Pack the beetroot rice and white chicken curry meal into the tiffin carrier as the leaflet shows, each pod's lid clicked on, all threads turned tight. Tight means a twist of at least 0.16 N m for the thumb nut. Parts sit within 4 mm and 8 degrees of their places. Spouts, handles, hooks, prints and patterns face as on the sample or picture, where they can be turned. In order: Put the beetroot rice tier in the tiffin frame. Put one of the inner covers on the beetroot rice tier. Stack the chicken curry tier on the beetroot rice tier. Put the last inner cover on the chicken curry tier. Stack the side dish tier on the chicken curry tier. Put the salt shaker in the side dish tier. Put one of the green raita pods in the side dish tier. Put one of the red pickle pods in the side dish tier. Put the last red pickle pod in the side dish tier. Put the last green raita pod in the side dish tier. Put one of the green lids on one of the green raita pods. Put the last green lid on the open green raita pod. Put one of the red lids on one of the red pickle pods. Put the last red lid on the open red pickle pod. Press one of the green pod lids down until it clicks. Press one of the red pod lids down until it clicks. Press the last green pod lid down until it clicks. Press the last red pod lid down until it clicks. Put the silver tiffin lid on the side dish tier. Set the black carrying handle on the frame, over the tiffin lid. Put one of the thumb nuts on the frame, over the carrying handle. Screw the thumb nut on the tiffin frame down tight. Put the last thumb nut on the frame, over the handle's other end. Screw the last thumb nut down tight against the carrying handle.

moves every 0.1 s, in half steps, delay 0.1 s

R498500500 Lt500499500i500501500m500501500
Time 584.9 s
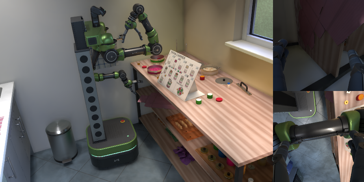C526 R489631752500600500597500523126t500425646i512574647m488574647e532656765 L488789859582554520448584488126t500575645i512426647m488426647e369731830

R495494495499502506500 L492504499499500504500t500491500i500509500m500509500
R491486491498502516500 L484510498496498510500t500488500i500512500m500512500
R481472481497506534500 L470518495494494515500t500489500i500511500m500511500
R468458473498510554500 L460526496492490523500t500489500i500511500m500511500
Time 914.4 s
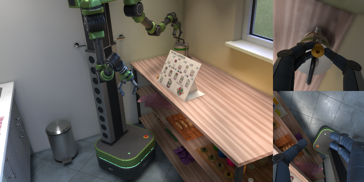C526 R479679620499600500400499503048t500467646i512532646m488532647e434673685 L601682919500600500585500552018t500518645i512483647m488483646e537639839

L493500504498500501500
L489502509
L486508512498500504500
L488512510498500504500
L491516505
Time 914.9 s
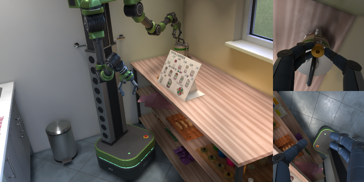C526 R479679620499600500400499503048t500467646i512532646m488532647e434673685 L600683920499600499585501552018t500518645i512483647m488483646e537637840

L494516502
L497514500
L497510500
hold
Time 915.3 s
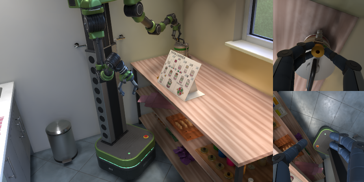C526 R479679620499600500400499503048t500467646i512532646m488532647e434673685 L599687921497600499585503552018t500518645i512483647m488483646e537637841

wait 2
Lt500491497i500510496m500509497
Lt500499500i500501500m500501500
Lt500501500i500499500m500498500
Lt500502500i500497500m500497500
L499490498t500503500i500497500m500497500
L499480498500500497500
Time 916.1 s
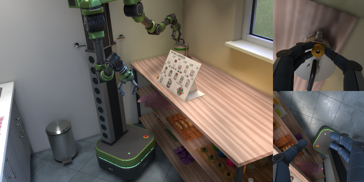C526 R479679620499600500400499503048t500467646i512532646m488532647e434673685 L599687921497600499585503552023t500521645i512481647m488481647e537637841

L499470498502500496500i500498500
L496470498500500494500t500500499i500498500m500499500
L496478498502500496500t500499500
Lt500499500m500499500
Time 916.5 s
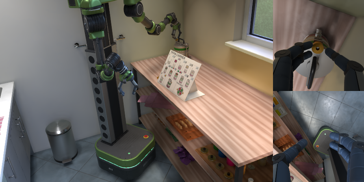C526 R479679620499600500400499503048t500467646i512532646m488532647e434673685 L599683921499600499585501552027t500523645i512479647m488479647e537637840

L499496498t500500501
Lt500501500
hold
L497498500t500491500i500509500m500509500
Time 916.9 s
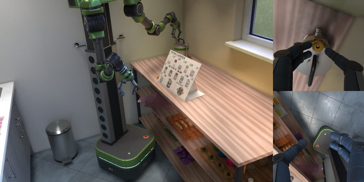C526 R479679620499600500400499503048t500467646i512532646m488532647e434673685 L599682921500600500585500552027t500523646i512478647m488478647e537638840

Lt500489500i500511499m500510500
Lt500491500
hold
Li500502500
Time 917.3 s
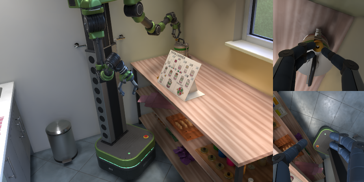C526 R479679620499600500400499503048t500467646i512532646m488532647e434673685 L599682921500600500585500552010t500514646i512487647m488487647e537638840

hold
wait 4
L497498500500474500500
L497500500500452500500
L499510498500456500500
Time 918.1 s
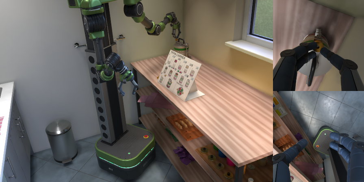C526 R479679620499600500400499503048t500467646i512532646m488532647e434673685 L599682921500600500583500555007t500513645i512489647m488488647e537638840

L497518500500484500500
L497518500500534500500
L497512500500578500500m500501500
L497512500499608498500
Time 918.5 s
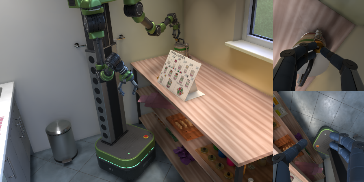C526 R479679620499600500400499503048t500467646i512532646m488532647e434673685 L599684920500600500576500565007t500513645i512489646m488489646e537639839

L498512501499618498500i500499501m500499501
L498510501500622497500t500499500i500498502m500497502
L498508501500616497500m500496503
L500498500499580496500t500498500i500497503m500495503
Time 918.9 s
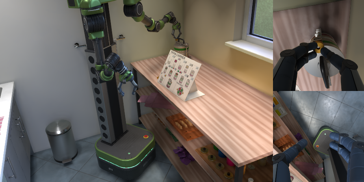C526 R478679620500600500400500503048t500467646i512532646m488532647e434673685 L599684920499600500600501503006t500513646i512489646m488490646e537630847

L500490500497534497500
L500490503499472498500t500501500i500500499m500500499
L497492503500424500500t500501500
L496492498502394499500
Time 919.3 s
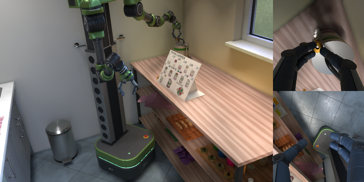C526 R479679620499600500400499503048t500467646i512532646m488532647e434673685 L599683921499600499597500476007t500511646i512488648m488487648e538623851

L496492495502384499500
L497496497502382499500
L500500500502388499500
L501510502502422499500
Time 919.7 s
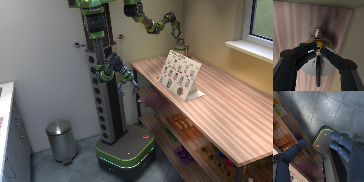C526 R479679620499600500400499503048t500467646i512532646m488532647e434673685 L599682920500600499591501542006t500512646i512489646m488489646e536637842

L500520500500468500500
L499518498500530500500
L496512498500578500500i500500501m500500501
L497510500500608500500i500500502m500499502
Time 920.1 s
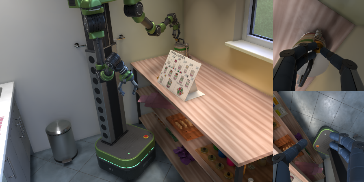C526 R479679620499600500400499503048t500467646i512532646m488532647e434673685 L599684921500600500573500568006t500512646i512489646m488489646e537639839

L497510500499618498500i500499503m500497503
L500510500499622498500i500497503m500495503
L500510500499616498500i500496503m500493503
L499500498497582497500i500494503m500492503
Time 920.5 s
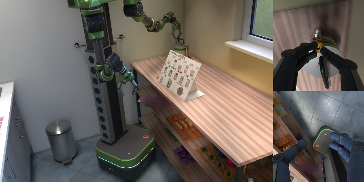C526 R478679619500600500400500503048t500467646i512532646m488532647e434673685 L599684920499600500600501503005t500513646i512490647m488490647e537630847

L499490498497534497500
L497490500499472498500i500499499m500500499
L496492501500424500500i500501497m500504497
L496492498500394500500i500502497
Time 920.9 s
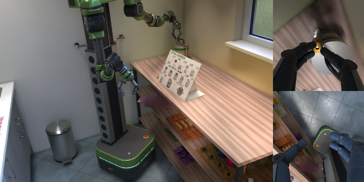C526 R479679620499600500400499503048t500467646i512532646m488532647e434673685 L599683921499600500597501476010t500513646i512487649m488485649e539623851

L497492497500384497500i500501500m500502500
L499496496502382499500
L499502498502388499500m500499501
L500512500502422499500
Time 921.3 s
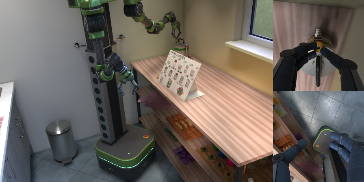C526 R479679620499600500400499503048t500467646i512532646m488532647e434673685 L599682921500600499591501542007t500513646i512489647m488489647e536636842

L500520500502468499500
L499516498500530500500
L497514497498578501500
L497512500498608501500
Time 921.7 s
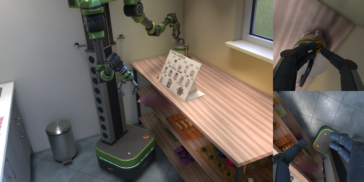C526 R479679620499600500400499503048t500467646i512532646m488532647e434673685 L599684920500600500576500565006t500513646i512489646m488489646e537639839

L498512501499620498500i500499501
L500510500499622498500i500498501m500497501
L500510500497616497500t500499499i500497502m500496502
L500510500499580496500i500496502m500495502
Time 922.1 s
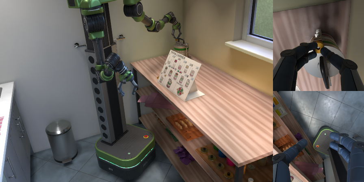C526 R479679619500600500400500503048t500467646i512532646m488532647e434673685 L599684920499600500600501503006t500513646i512490646m488490646e537630847

L499510498499542496500
L499510498
hold
hold
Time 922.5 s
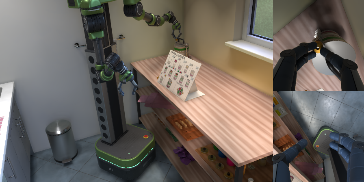C526 R479679620500600500400500503048t500467646i512532646m488532647e434673685 L599684920500600500595501469006t500512645i512489646m488488646e539620852

L497500500
L498490501499494498500
L498488501499460498500
L497490500499422498500i500502499m500503499
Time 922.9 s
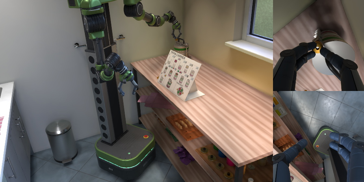C526 R479679620499600500400499503048t500467646i512532646m488532647e434673685 L599683921500600500596500471008t500512645i512487648m488486648e539621852

L497492497500394500500t500501501i500502499m500503499
L496494495500384500500i500502499
L497496497500382500500
L499500498502388499500
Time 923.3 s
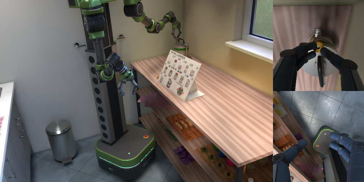C526 R479679620499600500400499503048t500467646i512532646m488532647e434673685 L599682921499600499594501534007t500513646i512488647m488488647e537634844

L501510502502422499500
L500520500502468499500
L497518500500530500500
L496512498500578500500m500501500
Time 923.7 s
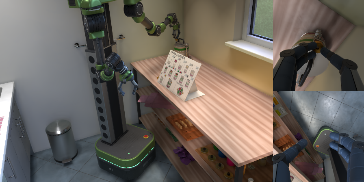C526 R479679620499600500400499503048t500467646i512532646m488532647e434673685 L599684921500600500573500568008t500513646i512488646m488488646e537639839

L497512500500608500500i500501501
L498510501499618498500
L500510500499622498500i500500502m500497502
L500508500497616497500t500499499i500499502m500496502
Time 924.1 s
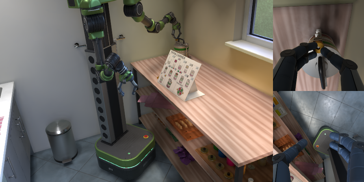C526 R479679619500600500400500503048t500467646i512532646m488532647e434673685 L599684920499600500599501513006t500513646i512490646m488490646e537633844

L500498500497582497500i500497503m500495503
L500490500497534497500
L500488500499472498500i500498500m500500499
L497492500500424500500t500501501i500499498m500503498
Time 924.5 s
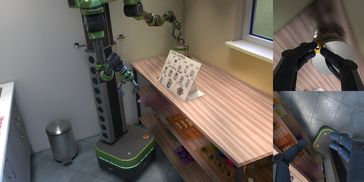C526 R479679620499600500400499503048t500467646i512532646m488532647e434673685 L599683921499600499596501472008t500512645i512488648m488486648e539620852

L496494495502394499500m500503498
L496494495502384499500i500500499
L497496497502382499500
L500498500500388497500
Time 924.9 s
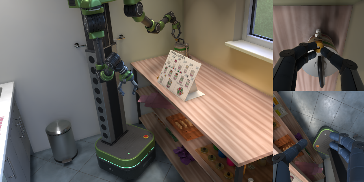C526 R479679620499600500400499503048t500467646i512532646m488532647e434673685 L599683921499600499594501534007t500513646i512488646m488489646e536634844

L500510500500422497500
L500520500502468499500
L497518500500530500500
L496512498500578500500i500501501m500500501
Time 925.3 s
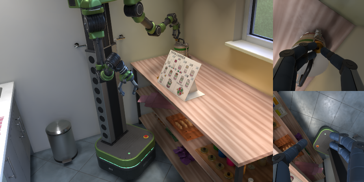C526 R479679620499600500400499503048t500467646i512532646m488532647e434673685 L599684921501600500573500568007t500513646i512488646m488489646e537639838

L497510500500608500500i500501502m500498502
L497510500500618500500t500499499m500497502
L500510500499622498500i500500503m500494503
L500510500499616498500i500499503m500493503
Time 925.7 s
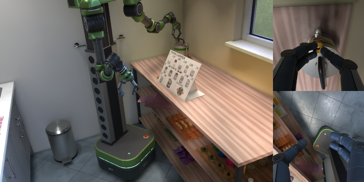C526 R479679620500600500400500503048t500467646i512532646m488532647e434673685 L599684920499600500599501513006t500513646i512490646m488490646e537634844

L500500497497582497500i500497503m500492503
L499490498497536497500
L497490500499474498500i500497499m500501499
L497492500499424498500i500497496m500506496
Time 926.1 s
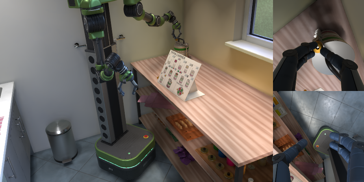C526 R479679620499600500400499503048t500467646i512532646m488532647e434673685 L599683921499600500596500471009t500512645i512489649m488484649e539621852

L497494497499394498500i500499497m500505497
L496494495502384499500t500500501i500500499m500501500
L497496497500382500500i500501501m500499501
L499500498502388499500
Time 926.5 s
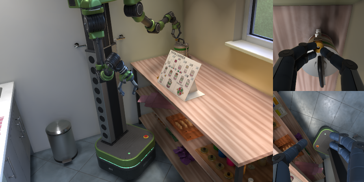C526 R479679620499600500400499503048t500467646i512532646m488532647e434673685 L599683921500600499594501533007t500512645i512488646m488489646e536634844

L501510502502422499500
L500520500502468499500
L499516498500528500500
L497512497500578500500
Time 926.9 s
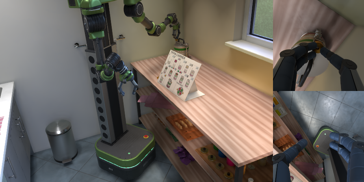C526 R479679620499600500400499503048t500467646i512532646m488532647e434673685 L599684921501600500573500568007t500512646i512488646m488488646e537639838

L497512500498608501500i500500501
L497510500499618498500t500500499i500500502m500498502
L498510501499622498500i500499503m500497503
L499510498499616498500t500501499m500495503
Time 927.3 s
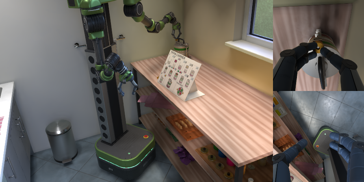C526 R479679620500600500400500503048t500467646i512532646m488532647e434673685 L599684920499600500599501513006t500512646i512490646m488490646e537633844

L499510498497582497500i500497503m500494503
hold
L499512498
L499512498499504498500
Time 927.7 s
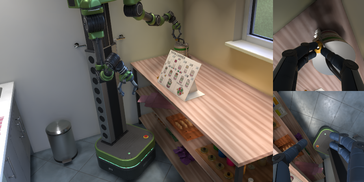C526 R479679620500600500400500503048t500467646i512532646m488532647e434673685 L599684920500600500595500469007t500513645i512490647m488489647e539620852

hold
L499510498
L499502498
L497492500499494498500
L497490500500460500500i500499498m500501498
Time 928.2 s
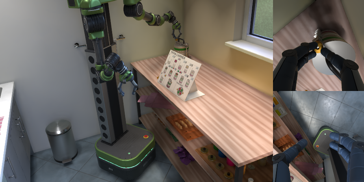C526 R479679620499600500400499503048t500467646i512532646m488532647e434673685 L599684920500600500595500469007t500513645i512490648m488488648e539619852

L496492501500422500500i500499496m500503496
L497494497500394500500t500499501i500500498m500503498
L497494497500384497500
L497496497502382499500m500499501
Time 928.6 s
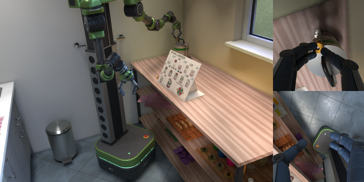C526 R479678620499600500400499503048t500467646i512532646m488532647e434673685 L599683921499600499600501507007t500513645i512489645m488489645e537631846

L499500498502388499500
L500510500502422499500
L500520500502468499500
L499518498500530500500
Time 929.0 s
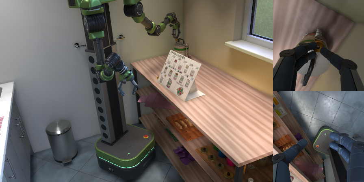C526 R479679620499600500400499503048t500467646i512532646m488532647e434673685 L599683921500600500575500567007t500512646i512488646m488489646e537639839

L497512497498578501500i500501501
L497510500498608501500i500502501m500499501
L497510500499618498500i500501502m500497502
L498510501499622498500t500500499i500501502m500496503
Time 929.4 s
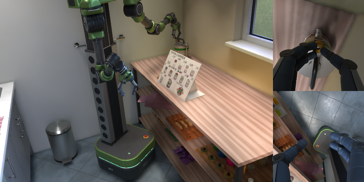C526 R479679619500600500400500503048t500467646i512532646m488532647e434673685 L599684920499600500592501539006t500513646i512489646m488490646e537636842

L500508500497616497500i500500503m500496503
L502498499497582497500i500499503m500495504
L499490498497534497500
L499490498499472498500i500498498m500501498
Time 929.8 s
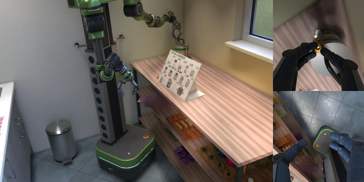C526 R478679620500600500400500503048t500467646i512532646m488532647e434673685 L599684920499600500596501474006t500513645i512490648m488488648e539621851

L497494500499424498500t500500501i500498496m500502495
L497494497500394497500i500499498m500503496
L496494495502384499500m500500499
L497496497502382499500i500500501m500499502
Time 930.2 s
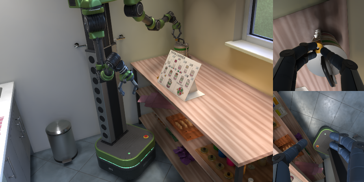C526 R479678620499600500400499503048t500467646i512532646m488532647e434673685 L599683921499600499600501498006t500513645i512489646m488489645e537631846

L499500498502388499500
L500510500502422499500m500500501
L500520500500468500500
L497516500500530500500
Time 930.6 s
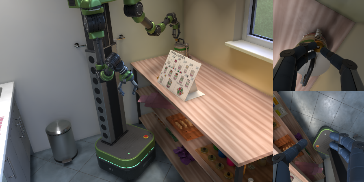C526 R479679620499600500400499503048t500467646i512532646m488532647e434673685 L599683921500600500574500567007t500513646i512488647m488488647e537639839

L496512498500578500500i500501500
L497512500500608500500
L498510501499618498500i500501501m500498501
L500510500499622498500t500499499i500500502m500497502
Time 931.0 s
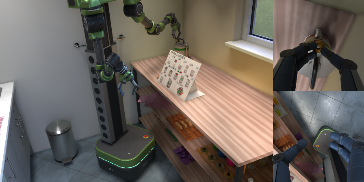C526 R479679619500600500400500503048t500467646i512532646m488532647e434673685 L599684920499600500592500539006t500513646i512489646m488490646e537636842

L500508500499616498500m500495502
L500498500497582497500m500495503
L500490500497536497500
L500488500499474498500i500499499m500501499
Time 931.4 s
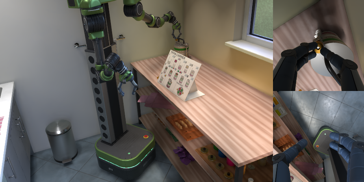C526 R478679620500600500400500503048t500467646i512532646m488532647e434673685 L599684920499600501598501479006t500512645i512490647m488489647e539622851

L497490500500424500500i500499499m500503498
L496492495500394500500m500503498
L496494495500384497500
L497496497500382497500m500499500
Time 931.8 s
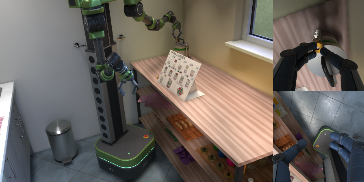C526 R479678620499600500400499503048t500467646i512532646m488532647e434673685 L599683921499600499600501507006t500512645i512489647m488489646e537631846

L500500500502388499500
L500510500502422499500
L500520500502468499500
L497518500500528500500
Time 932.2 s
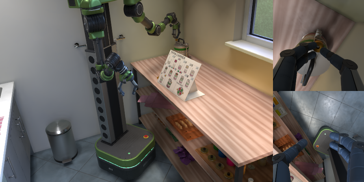C526 R479679620499600500400499503048t500467646i512532646m488532647e434673685 L599683921500600500575500566007t500512645i512488647m488488646e537639839

L497512497500578500500i500501500
L497512500498608501500m500500501
L497510500499618498500t500500501i500501502m500499502
L500510500499622498500m500498503
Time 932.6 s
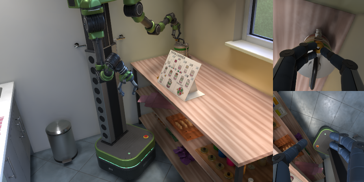C526 R479679619500600500400500503048t500467646i512532646m488532647e434673685 L599684920499600500592501539006t500513645i512489646m488490646e537636842

L500510500499616498500i500500503m500497503
L502510499497582497500i500499503m500495503
hold
L500512497497514497500i500498499m500499499
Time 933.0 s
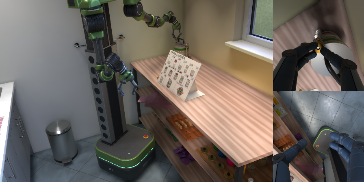C526 R478679619500600500400500503048t500467646i512532646m488532647e434673685 L599684920499600500596501474006t500512646i512490647m488489647e539621852

Li500496497m500500497
Li500495497m500500497
L499508498t500500499i500494498m500500498
L497496497i500498501m500501500
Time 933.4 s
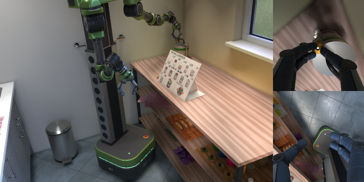C526 R479679620499600500400499503048t500467646i512532646m488532647e434673685 L599684920500600500595500468006t500511646i512488645m488488645e539619853

L496486498500494500500t500504500i500501502m500501502
L497484500500460500500t500505501i500503502
L497488500500422500500t500502501i500504502
L496494498500394500500t500499500i500502500m500500501
